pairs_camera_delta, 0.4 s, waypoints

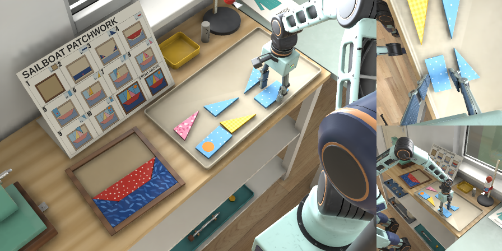R 269 -117 1453, 1 56 83, -67 -62 42, 60. Base. Camera 1177, -1 -56 -83

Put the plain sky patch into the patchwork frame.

position x=+0 y=+0 z=+0 rotation rx=+0.0 ry=+0.1 rz=-0.1 grip=-10 | base forward=-1 left=+0 turn_left=+0.0
